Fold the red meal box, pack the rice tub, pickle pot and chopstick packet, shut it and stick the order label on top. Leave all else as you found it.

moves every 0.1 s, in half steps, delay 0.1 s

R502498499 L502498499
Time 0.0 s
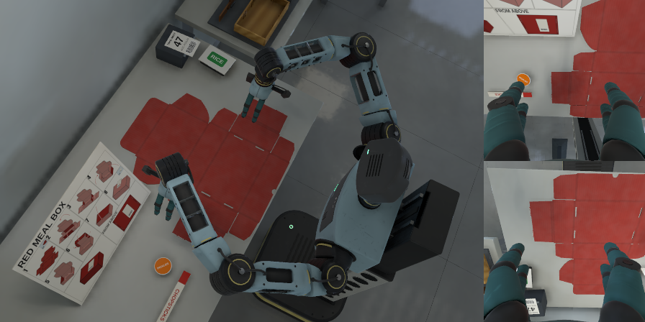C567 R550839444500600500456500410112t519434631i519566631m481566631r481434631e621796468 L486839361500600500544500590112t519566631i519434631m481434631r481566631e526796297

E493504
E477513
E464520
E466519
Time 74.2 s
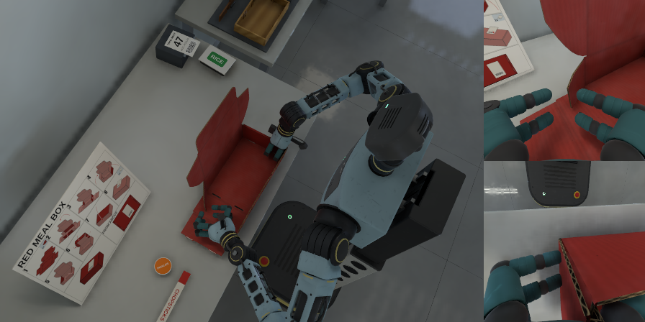C567 R572891421489598481450478416003t519491607i519510608m481510608r481491608e645831467 L511876360451546574585509551028t519522609i519477609m481478609r481522609e568818256

R501514502517500490500
R501508502514500492500
R503506501
hold
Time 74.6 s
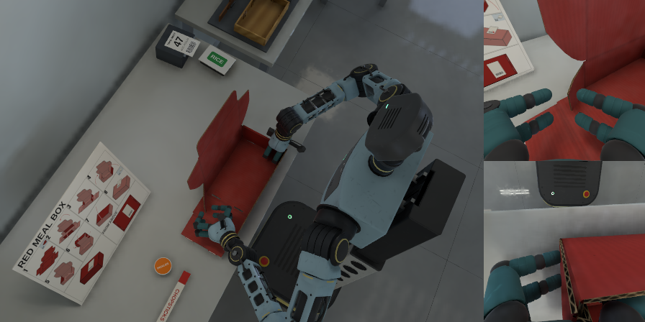C567 R572893421495599490450489414003t519491607i519510607m481510607r481491608e641833465 L511876359451546574585509551028t519522609i519477609m481478609r481522609e568818256

hold
R502500499500500500500
hold
R502502499t500507495i500488490m500488490r500513490
R502508499t500506497i500490493m500490493r500511492
R502514499t500505497i500492494m500491494r500509493
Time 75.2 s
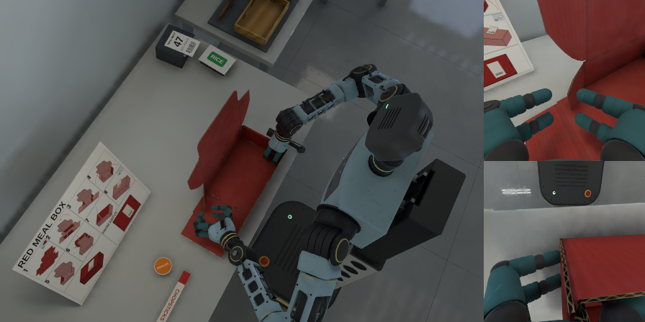C567 R572894421495599491450489414003t519491607i519510607m481510607r481491608e641833465 L511876359451546574585509551028t519522609i519477609m481478609r481522609e568818256

R502516499t500504498i500493495m500492495r500508495
R502516499502500499500m500493495r500507495
R502516499505500497500t500504497i500494495m500494496r500506496
R502516499509500492500
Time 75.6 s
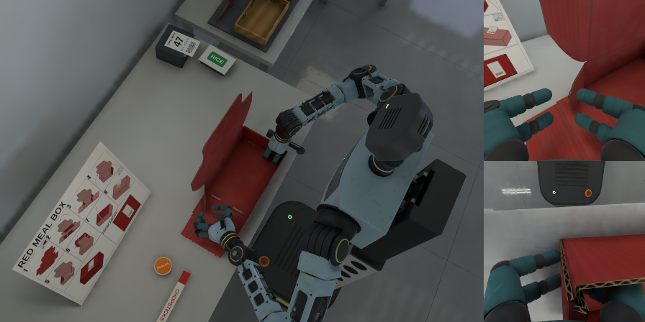C567 R572896421494599491450490414004t519490608i519510608m481510607r481491607e641834464 L511876359451546574585509551028t519522609i519477609m481478609r481522609e568818256

R502520499511500491500i500495496m500495498r500505498
R502522499513500490500t500503498
R502522499513500490500r500505498
R502524499515500489500
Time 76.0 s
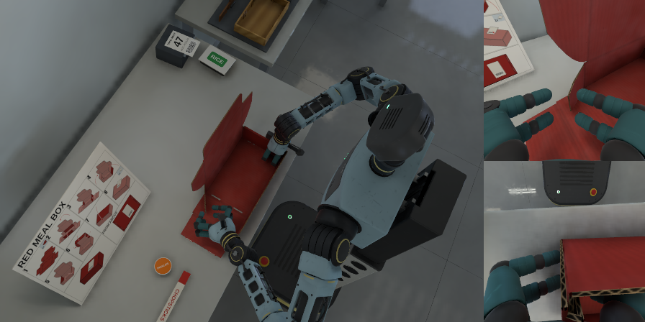C567 R572896421497600497449496414004t519490607i519510607m481511605r481491606e638834463 L512876359451546574585510551028t519522609i519477609m481478609r481522609e568818256

R502524499516500488500
R502524499515502489500m500495499
R502524499513502490500
hold
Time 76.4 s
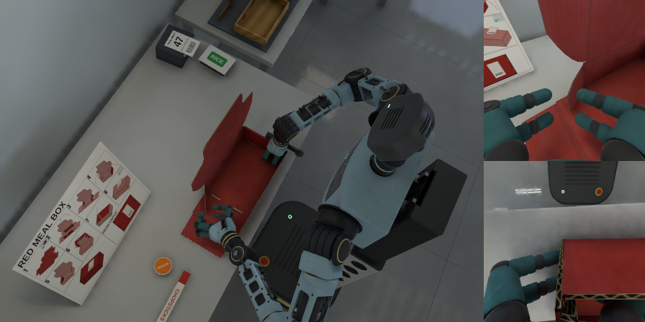C567 R572896421500600501450501414004t519490607i519511607m481511606r481491606e636835462 L512876359451546574585510551028t519522609i519477609m481478609r481522609e568819256

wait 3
R502526499
Rt500502499i500495497m500495499r500504499
hold
Ri500495498m500496500
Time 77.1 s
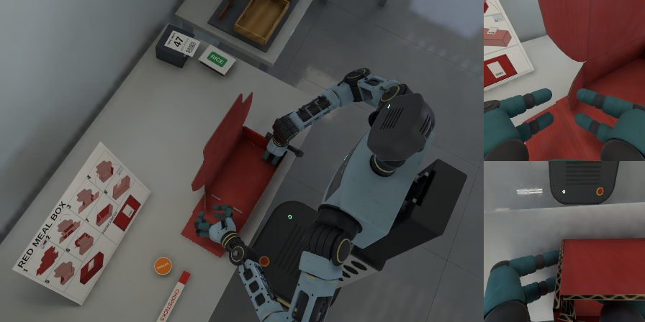C567 R572896422500600502449502414005t519490607i519511607m481511606r481491606e636835462 L512876359451546574585510551028t519522609i519477609m481478609r481522609e568819256

hold
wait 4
R501528497
hold
R501530497
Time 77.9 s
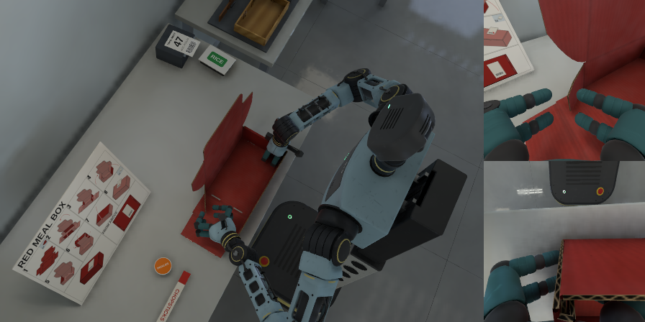C567 R572896422500600502449502414005t519490607i519511607m481512606r481491606e636835462 L512876359451546574585510551028t519522609i519477609m481478609r481522609e568818256

hold
hold
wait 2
R502516499t500501500i500498499m500498500r500502500 L488500495482494520500t500502500i500499500m500498500r500502500
R502502499t500499500i500499500m500499500r500500501 L480498489460490539500i500498500
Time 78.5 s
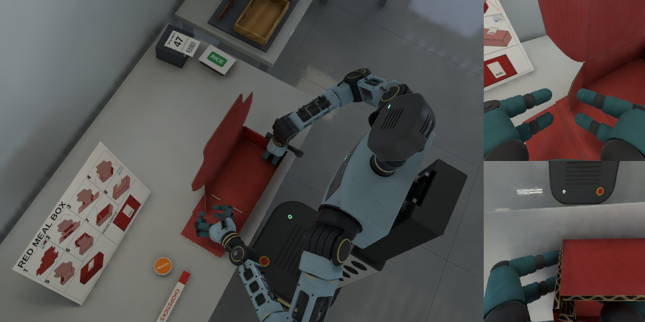C567 R572896422500600502449502414005t519490607i519511607m481512606r481491606e636835462 L512876359451546574585510551028t519522609i519477609m481478609r481522609e568818256

R500498500t500498500i500502500m500502500r500498500 L474496487442488552500t500502500
R500494500508500493500t500499500i500501500m500501500r500499500 L474496487433488553500t500502501i500498501m500498501r500502501
R500480500t500498500i500502500m500502500r500498500 L475496489426492543500r500502501
R501464497t500499499i500500499m500500499r500499499 L477496492421496534500t500502501i500498501m500498501
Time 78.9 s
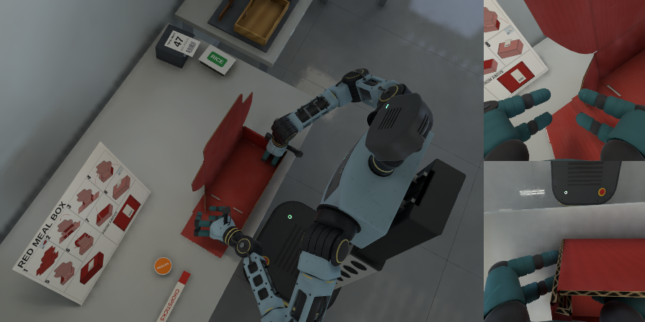C567 R572896422502600504449505414008t519489608i519513608m481513606r481490607e635836461 L508876357435549558576544548032t519524609i519476609m481476609r481524609e568822258

R501450497t500487501i500512501m500512503r500486501 L478500494415504521500r500502501
R501444497t500493501i500507500m500508502r500489501 L479502496414512511500t500501501i500498501m500498501r500502501e438524545
R499440498t500486505i500515505m500517509r500483505 L479504496416520498500t500501501e432516546
R496438498t500495501i500505501m500505502r500494502 L478506499417528488500t500502502i500498502m500498502r500502502
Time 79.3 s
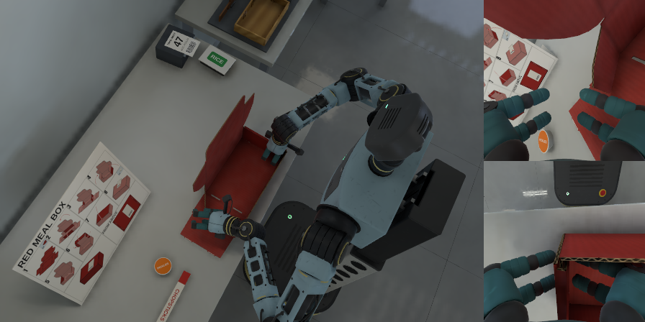C567 R572889421503600506449507414023t519480608i519520609m481520608r481481607e633835462 L503876356426558533566572520035t519526610i519474610m481474610r481526610e561827265

R487442489t500486509i500514509m500515510r500486510 L479508500423538480500t500501501
R473448481t500497501i500502501m500501500r500498502e452488498 L480508502429548474500t500501501i500498502m500498502r500502502
R455458471t500490510i500513511m500512510r500487512e430478495 L481508504438556469500
R436466461497498499500t500492506i500508507m500507506r500492507e414474487 L483510507448562466500t500502502i500498502m500498502r500502502
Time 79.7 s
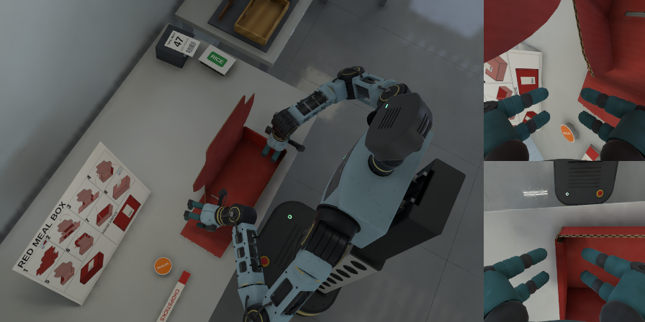C567 R570879420504600506449507414045t519470615i519530615m481531615r481469614e629833462 L500878356436575516571566475039t519528612i519472612m481472612r481528612e550828272

R426474455t500490512i500511512m500510512r500489512e407470480 L484512509458568464500
R423480455t500493507i500506507m500506507r500494507e412474472 L486514508467574463500t500503502i500497502m500497502r500503502
R432498459t500493509i500507509m500507509r500493509e430484467 L487514510478578466500
R446516467t500495506i500505506m500505506r500495506 L490514510485582467500t500503502i500497502m500497502r500503502
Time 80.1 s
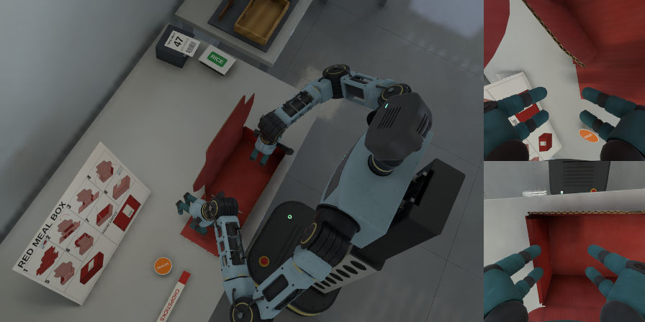C567 R558874413504600505450506414064t519460625i519540625m481540625r481459625e614829460 L497880357457590513563540434043t519530614i519470614m481470614r481530614e541824276

R466544478t500496504 L491514512493584472500
R484566488 L492514514499586475500t500503502i500497502m500497502r500503502
R496576498497498502500 L493516516508586477500
R501576502 L493518516512586481500t500503502i500497502m500497502r500503502
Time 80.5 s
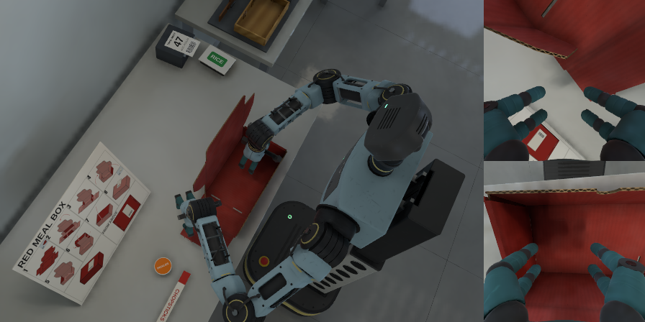C567 R551880409505600505450506414075t519454631i519545630m481545631r481454631e608829454 L495883359482596521531526408048t519532616i519468616m481468616r481532616e536820278

R504566502 L495518515519586484500
R505554504 L496518516522586487500t500503502i500497502m500497502r500503502
R504544502501500502500 L497520518527586491500
R505538501 L498520520528580493500
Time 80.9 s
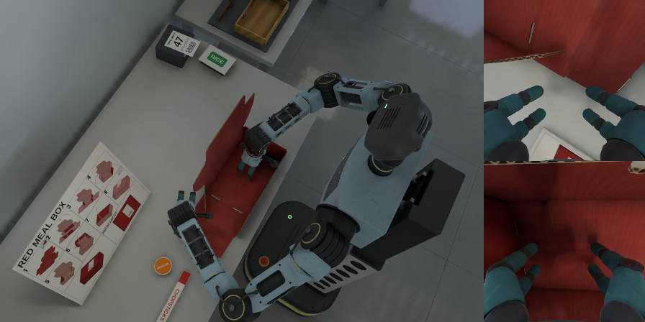C567 R551891409504600503451505413075t519454631i519546631m481545631r481454631e610832453 L495887361506594532487533406054t519535618i519465618m481465618r481535618e534821281

R506530503 L500514516523558496500i500499501m500499501r500501501
Rm500502501
Ri500501501 L499504505
Rm500502502
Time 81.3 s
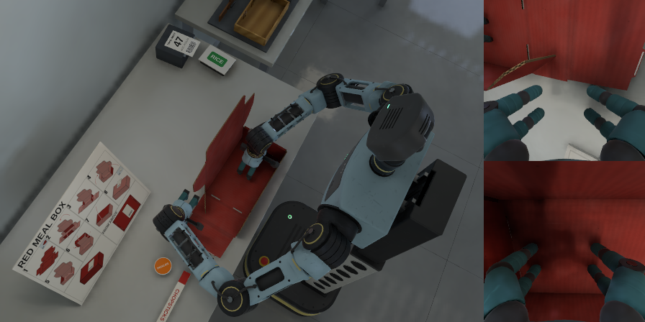C567 R550893409501600501451501413075t519454631i519546630m481545630r481454631e611833453 L495889364522589540457545422057t519537619i519463619m481463619r481537619e533823287

R504526502i500500502m500502502
hold
Rm500503502
Rr500500501
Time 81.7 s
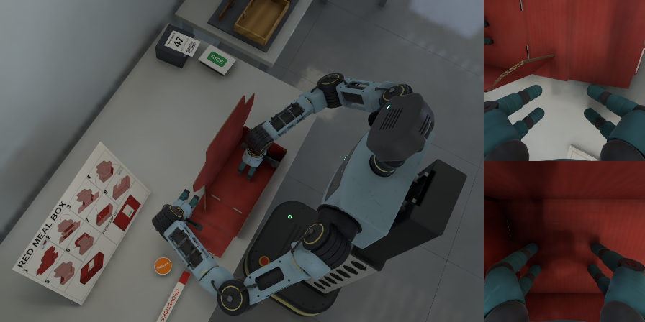C567 R551893409500600500451500413075t519454631i519546631m481545630r481454631e612833454 L495889364523589540456546423057t519537619i519463619m481463619r481537619e532824288

hold
Ri500500502m500504503 L496502500
L494502501
Ri500501502m500504502
hold
Rm500505501
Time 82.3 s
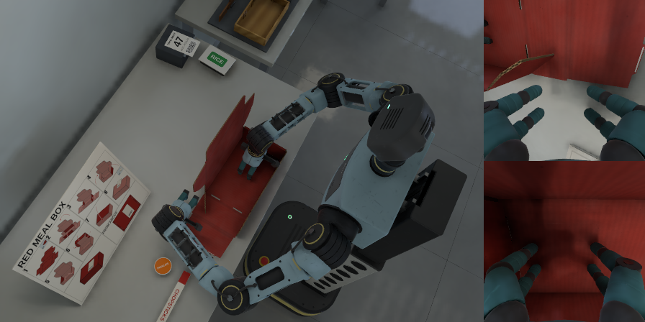C567 R551893409500600500451500413075t519454631i519546632m481544632r481454631e612833454 L494889364523589540456546423057t519537619i519463619m481463619r481537619e532824288

hold
Ri500501500
R504526502 L507500496501500502500
R504524502m500506500 L526500489502500508500
R503522501r500500499 L550498487505500513500
R503522501 L574494496510500522500
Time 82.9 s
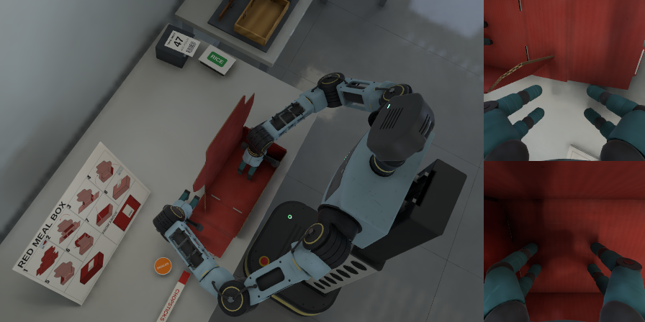C567 R551893409500600500451500413076t519454631i519546632m481545632r481455632e612833454 L496889364521589540455545423057t519537619i519463619m481463619r481537619e533823286

Rr500499499 L588490512515500526500
L592490532517502529500
Rm500506500 L587490547519502528500
L575492554518502527500
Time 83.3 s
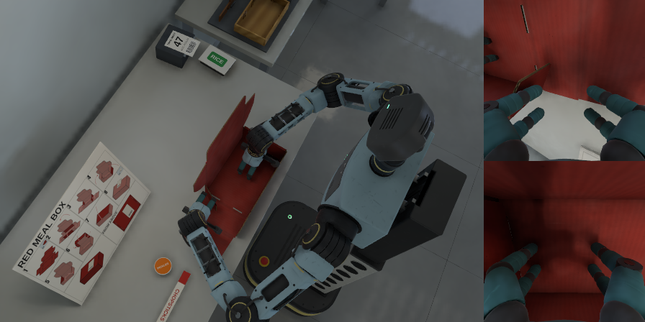C567 R551893409500600500451500413076t519454631i519546631m481545631r481454631e612833454 L508888365508588546449543426057t519537619i519463619m481463619r481537619e539820275

L558492556517502525500
L539496563516500523500
Ri500499500 L520500567514500520500
L501502569509500516500
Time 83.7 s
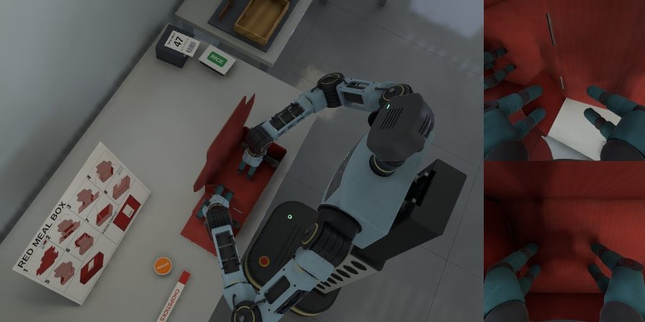C567 R551893409501600500451501413076t519454631i519546631m481545631r481454631e612833454 L519887374496584554442542430057t519537619i519463619m481465619r481537619e542822273

L488502560m500498500
L485502539503500505500m500497500
Rm500506501 L494502506499500498500
L510500457492500486500
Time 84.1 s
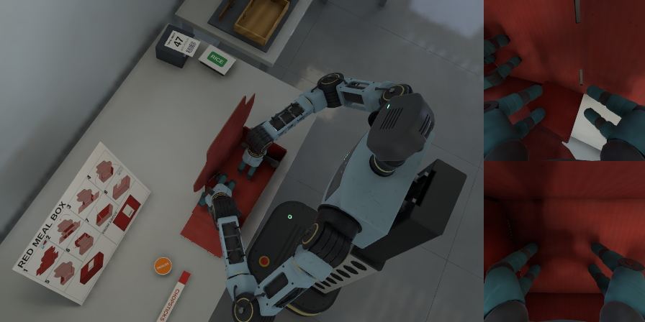C567 R551893409500600501451501413076t519454631i519546631m481545631r481454631e612833454 L519887384490581558439541432057t519537619i519463619m481464619r481537619e543829279

L520494419486500476500m500498501
Rm500506501 L522486395483500466500
L520478387481500463500
Ri500498501m500507501 L519468389480500461500m500501500
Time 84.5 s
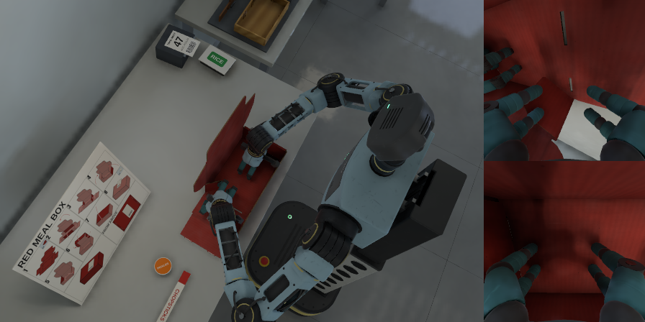C567 R551893409500600501451501413076t519454631i519546631m481545631r481454631e612833454 L521886371501586552445543429057t519537619i519463619m481462619r481537619e542818271

L523460396477500460500
L536456407477500460500
Ri500498501 L550456418479502459500
Rm500507501 L564462426480502461500
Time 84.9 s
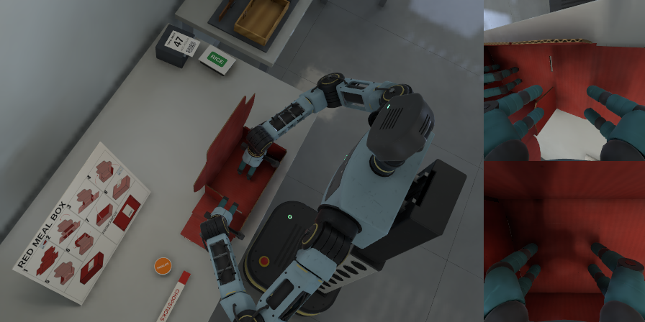C567 R551893409500600501451501413076t519454631i519546631m481545631r481454631e612833454 L525880356517589542453545424057t519537619i519463619m481463619r481537619e541808265

L574470432481502463500
L586484436483500466500
Rm500508501 L589498442483500471500
L586516450488500479500
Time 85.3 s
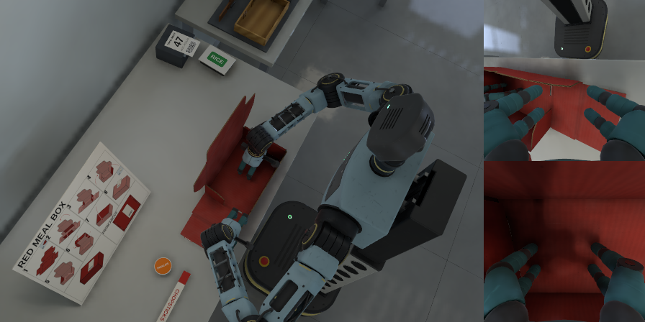C567 R551893409500600501451501413076t519454631i519546631m481545631r481454631e612833454 L539875342536588531463544418057t519537619i519463619m481463619r481537619e542794260

L575536466
Ri500497501 L556560486501502502500
L533572502506502510500
Rm500508501 L509570508506500510500
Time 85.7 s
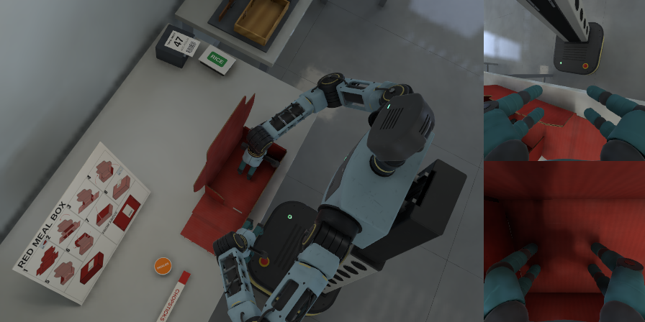C567 R551893409500600501450501413076t519454631i519546631m481545631r481454631e612833454 L550880337541587528465544417057t519537619i519463619m481463619r481537619e543792259

L483554510505500509500
L451530508506500510500
Rm500509500 L426512513510500517500
Ri500497500 L412500528513500522500
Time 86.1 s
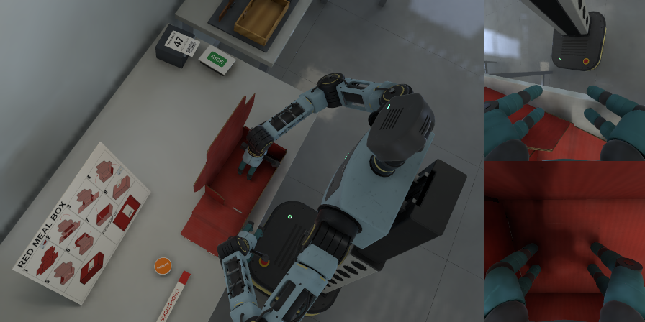C567 R551893409500600501450501413076t519454631i519546631m481545632r481454631e612833454 L549890338537588531462545419057t519537619i519463619m481463619r481537619e544799260

L415496549511500523500
L428494572509500520500
Rm500509500 L448494586506498515500
L473494592
